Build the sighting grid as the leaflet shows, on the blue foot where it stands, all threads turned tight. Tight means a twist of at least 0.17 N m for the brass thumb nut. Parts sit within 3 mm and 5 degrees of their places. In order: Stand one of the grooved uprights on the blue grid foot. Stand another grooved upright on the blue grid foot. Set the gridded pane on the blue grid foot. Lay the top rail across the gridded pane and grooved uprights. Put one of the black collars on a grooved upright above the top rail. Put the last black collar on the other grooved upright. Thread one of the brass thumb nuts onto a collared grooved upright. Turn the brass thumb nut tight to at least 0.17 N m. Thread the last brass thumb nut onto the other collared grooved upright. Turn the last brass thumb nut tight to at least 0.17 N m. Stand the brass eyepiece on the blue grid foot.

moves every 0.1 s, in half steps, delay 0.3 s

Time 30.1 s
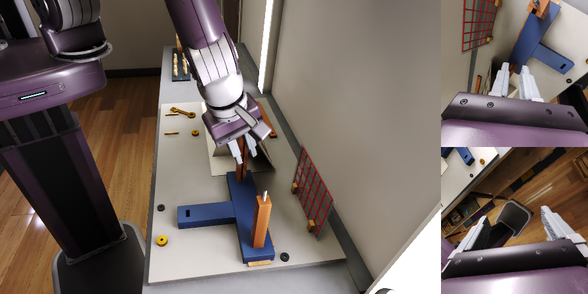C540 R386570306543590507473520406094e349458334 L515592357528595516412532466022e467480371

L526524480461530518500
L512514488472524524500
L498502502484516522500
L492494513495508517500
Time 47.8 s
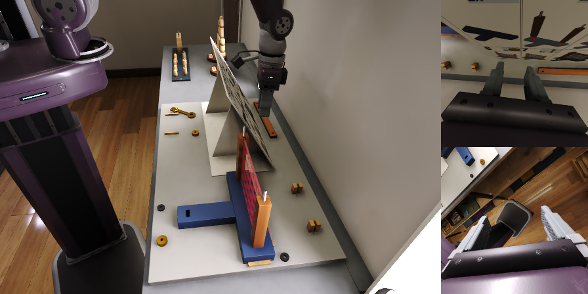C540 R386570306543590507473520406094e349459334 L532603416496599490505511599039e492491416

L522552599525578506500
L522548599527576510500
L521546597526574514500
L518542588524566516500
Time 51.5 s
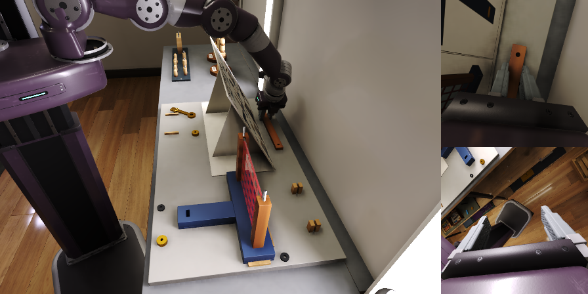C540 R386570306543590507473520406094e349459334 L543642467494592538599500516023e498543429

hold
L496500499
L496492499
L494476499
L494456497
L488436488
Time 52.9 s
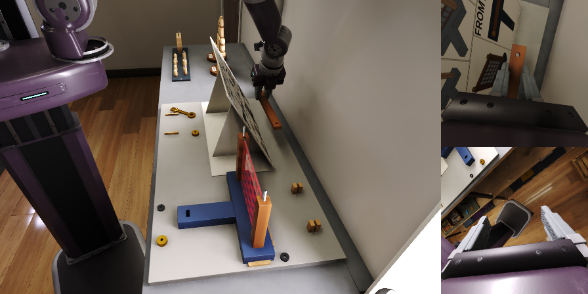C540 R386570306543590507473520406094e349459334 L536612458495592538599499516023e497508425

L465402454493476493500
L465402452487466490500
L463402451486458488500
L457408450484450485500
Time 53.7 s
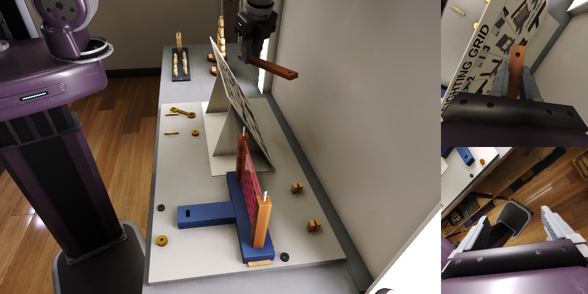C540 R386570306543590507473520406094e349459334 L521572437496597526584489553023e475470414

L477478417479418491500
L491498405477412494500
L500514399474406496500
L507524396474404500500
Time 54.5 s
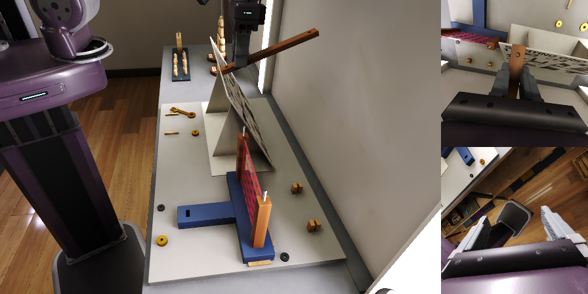C540 R386570306543590507473520406094e349459334 L513563404498600494488506599023e462460406

L512552403479408517500
L512554405479410519500
L512552413481416519500
L510544425485428518500
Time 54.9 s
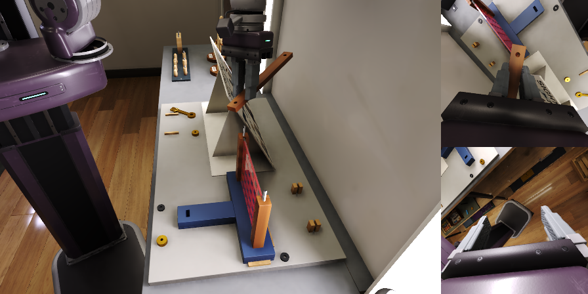C540 R386570306543590507473520406094e349459334 L515574380500597476420515558023e468465401

L508534438487442516500
L505524456490460511500
L502516474493474507500
L502504488
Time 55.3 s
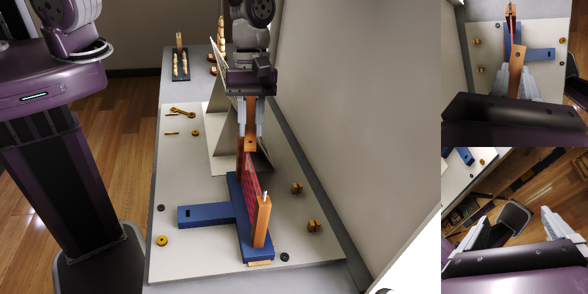C540 R386570306543590507473520406094e349459334 L518585362504594465400505504023e477473393

L499500496498496502500
L498498500
hold
hold
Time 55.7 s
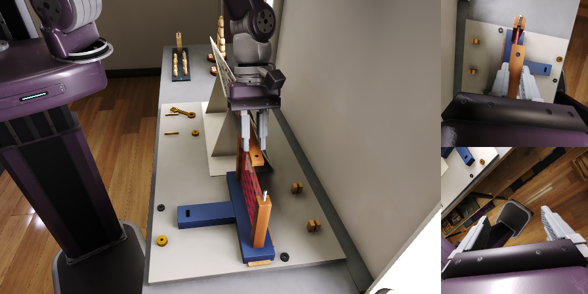C540 R386570306543590507473520406094e349459334 L519588357505592462401500488023e479476390

L500496498
L503496496
L506494491
L507492485
L508492473
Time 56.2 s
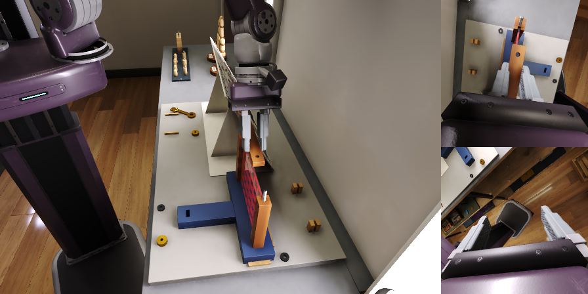C540 R386570306543590507473520406094e349459334 L519588357505592462401500488023e479477390

L510494465498500498500
L507496457
L502498454498500500500
L497500457498500500500
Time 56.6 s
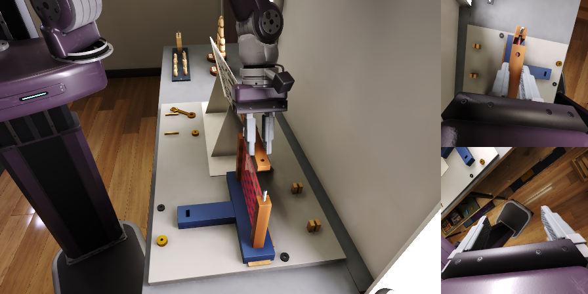C540 R386570306543590507473520406094e349459334 L521587352505592462401500488023e480477388

L495502467
L495500479
L496500487498500500500
hold
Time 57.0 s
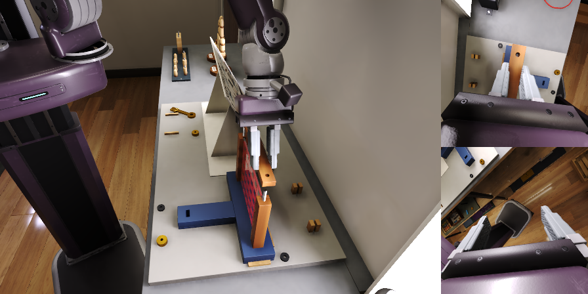C540 R386570306543590507473520406094e349459334 L522588343505592461401500488023e480479382

hold
hold
hold
hold
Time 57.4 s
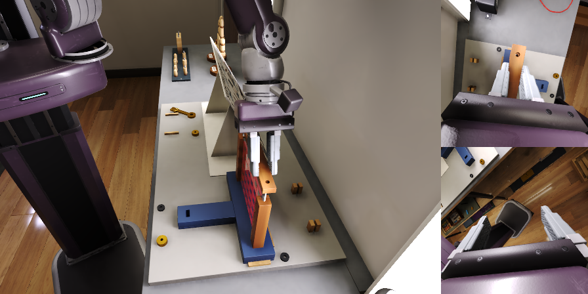C540 R386570306543590507473520406094e349459334 L522588340505592460401500488023e480480380

L498500500
L498502500500498500500
L498504502
L498508502
L498508502
L498508502
L498508502
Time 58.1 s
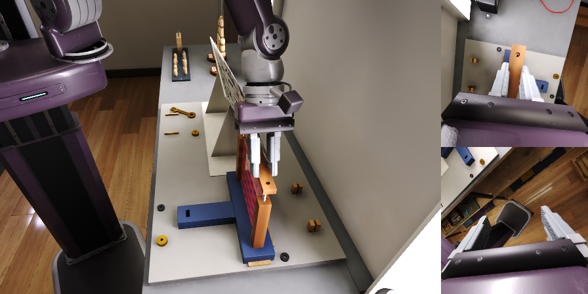C540 R386570306543590507473520406094e349459334 L522589340505592460401500487023e480481380

L498508500
L498510500
L498510500
L498510500
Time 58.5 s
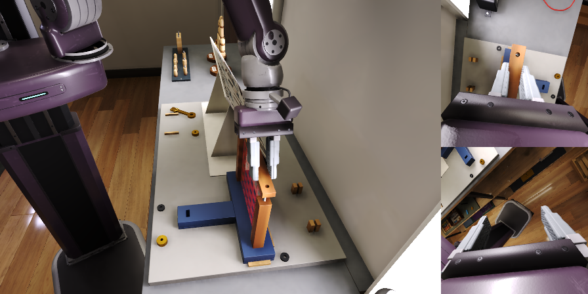C540 R386570306543590507473520406094e349459334 L522591340505592461401500487023e481482380

L500508500
L500508500
L500508500
L498508502
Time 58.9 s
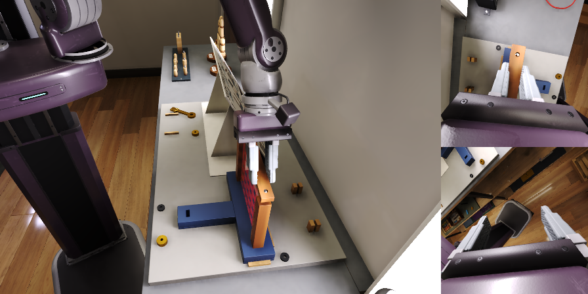C540 R386570306543590507473520406094e349459334 L522594340505592461401500487023e482484379

L498508502
L498508502
L498508502
L498510502
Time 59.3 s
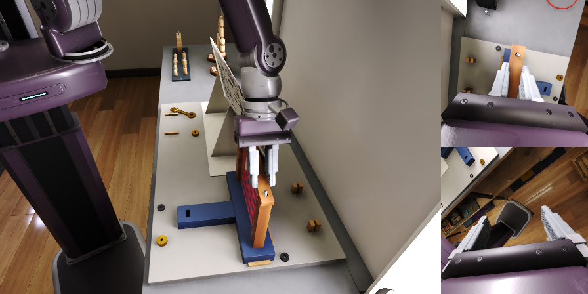C540 R386570306543590507473520406094e349459334 L522596340505592460401500487023e483486379

L498510502
hold
L498508502
hold
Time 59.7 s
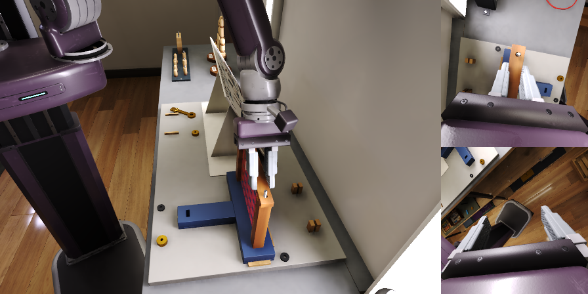C540 R386570306543590507473520406094e349459334 L522597340505591459401500487023e484487379

hold
L500498500500500500500
hold
hold
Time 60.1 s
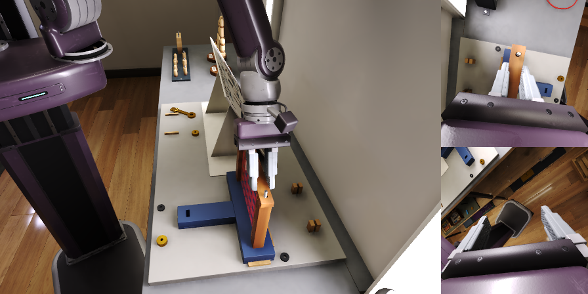C540 R386570306543590507473520406094e349459334 L522598340506591459401500487023e484487379

hold
hold
L496498501500500500519
hold
L498498502
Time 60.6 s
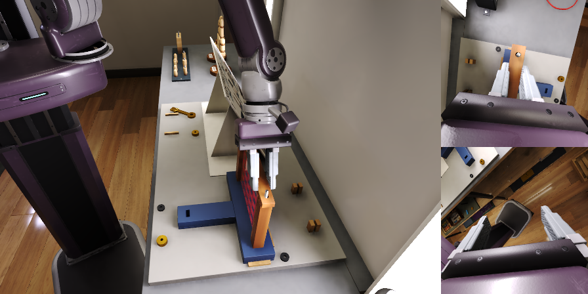C540 R386570306543590507473520406094e349459334 L522598340505591459401500487023e484487379

hold
hold
L495492505502500498500
L493484507504500499500
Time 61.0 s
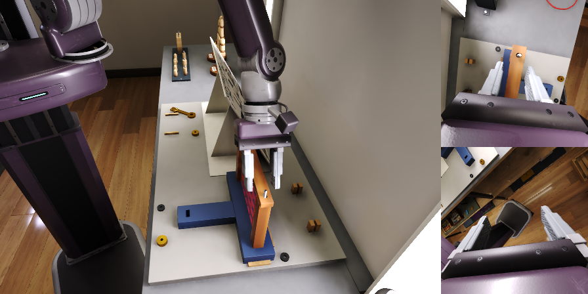C540 R386570306543590507473520406094e349459334 L522598340505591459401500487042e484487379

L486472510
L475464514502504500500
L458466521502508500500
L439478524504512501497
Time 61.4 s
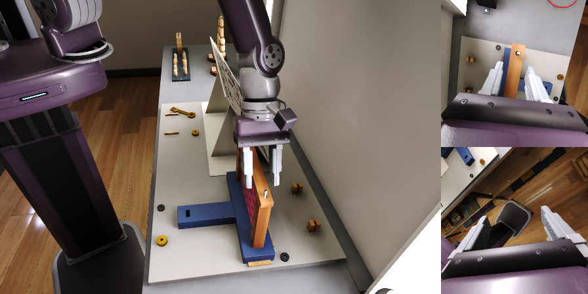C540 R386570306543590507473520406094e349459334 L521596341506592460401501487042e483486379

L425502526504514501500
L417528527504516501500
L420552527506516501500
L423568526506516501500
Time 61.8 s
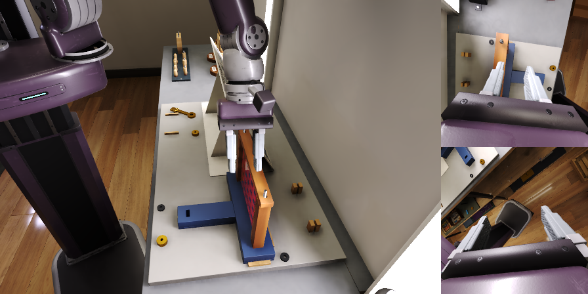C540 R386570306543590507473520406094e349459334 L512590345504592462400501494039e477478382

L427574524504514501500
L427576524504514499500
L425574526504514499500
L420570527504516501500
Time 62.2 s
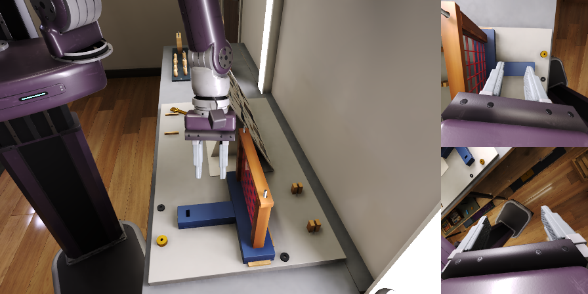C540 R386570306543590507473520406094e349459334 L495603350499594465400501505039e475481381

L417564527504516501500
L420558527504516501500
L429548525504514501500
L442538521504510501500
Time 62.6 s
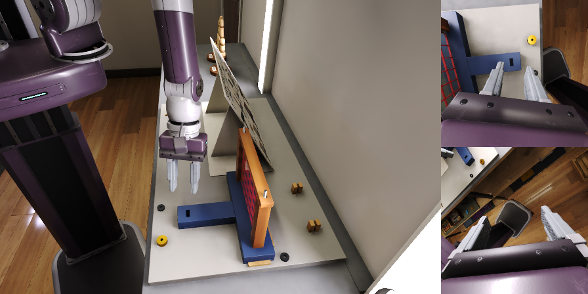C540 R386570306543590507473520406094e349459334 L479619355496595468401501516039e472494380

L461524514504506499500
L476514510502504500500
L489504504
L496500501
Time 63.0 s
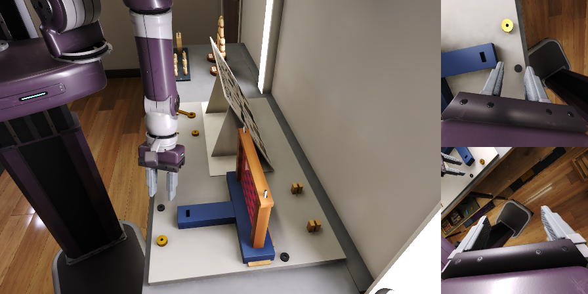C540 R386570306543590507473520406094e349459334 L465629360493596471403500525039e465504380

hold
hold
hold
hold
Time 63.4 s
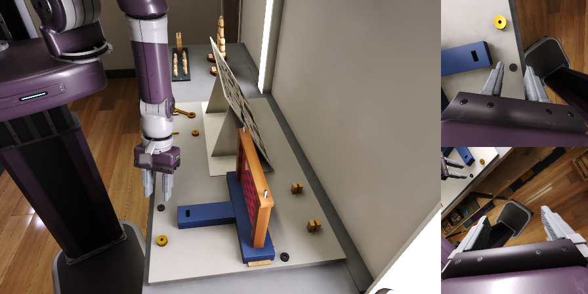C540 R386570306543590507473520406094e349459334 L463630360492596472403500526039e463506380

L502500500
hold
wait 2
L498510502
L498522500
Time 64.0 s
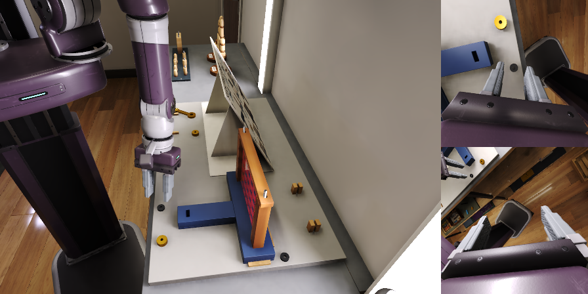C540 R386570306543590507473520406094e349459334 L464630360492596472403500526039e463506380

L496536499
L496544499e514544488
L498540500
L500530500
L500518502
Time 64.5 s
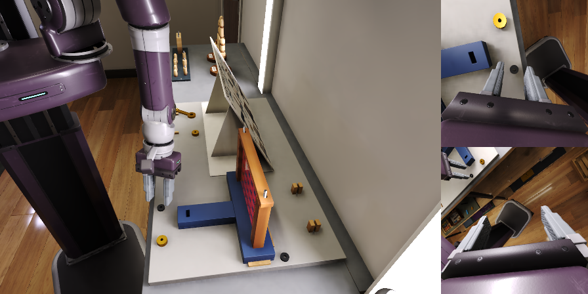C540 R386570306543590507473520406094e349459334 L463635360492596472403500526039e464511379

L498508502e507510495
hold
hold
hold
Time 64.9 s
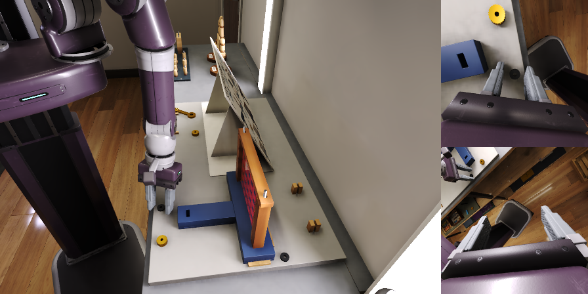C540 R386570306543590507473520406094e349459334 L463642360492596472403500526039e466518378

L500500500500502500486
hold
hold
hold
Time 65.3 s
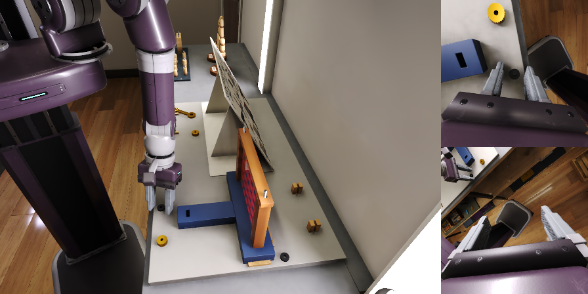C540 R386570306543590507473520406094e349459334 L463643360493596472403500526039e467518377

hold
L498500502500500500489
hold
hold
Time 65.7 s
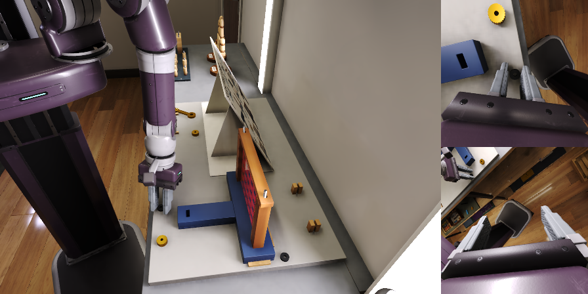C540 R386570306543590507473520406094e349459334 L463643360492596472404500527025e467518377

hold
L498500502500500500494
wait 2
L498496502
L498490502
L500478500
L505464497498498500500
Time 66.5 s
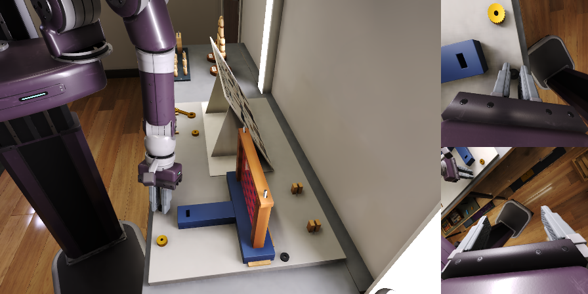C540 R386570306543590507473520406094e349459334 L463643360493596472404500527019e467518377

L513450492494496501500
L527440486489494502500
L546436477483492503500
L562436468481490503500
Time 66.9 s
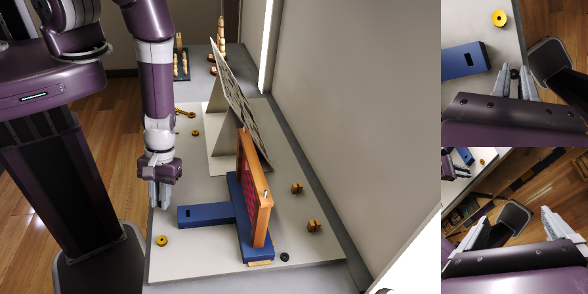C540 R386570306543590507473520406094e349459334 L464637359493595471403501526019e466514377

L571436463481490505500
L575436462483490507500
L575436462487490508500
L573434461493492507500
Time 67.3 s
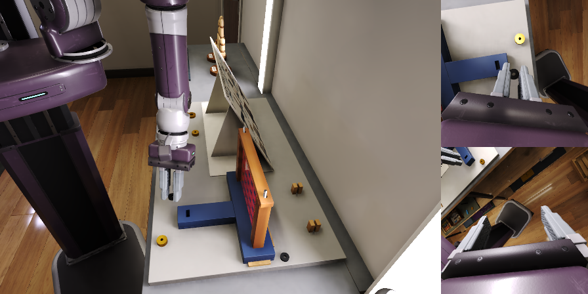C540 R386570306543590507473520406094e349459334 L475623354493591460402502520019e471503380

L572432459497492506500
L567432460503490507500
L565432460508488503500
L565432462510488502500
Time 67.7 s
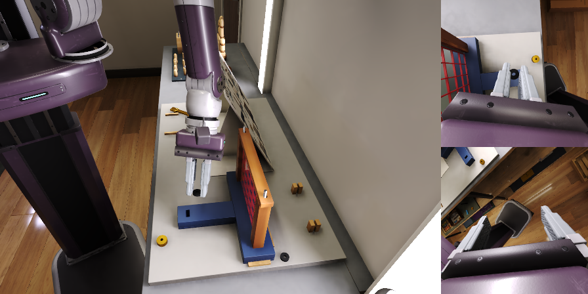C540 R386570306543590507473520406094e349459334 L489611347492588453401498514019e478493381

L568438471514484498500
L570446481517482497500
L567460489517482495500
L560474496515482492500
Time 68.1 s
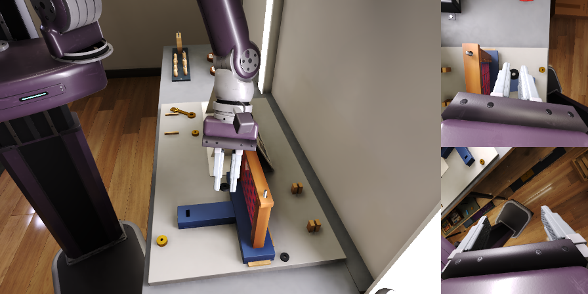C540 R386570306543590507473520406094e349459334 L506595337493590457400494505019e479484378

L543486497511486492500
L527494496509490495500
L512498498505494497500
hold
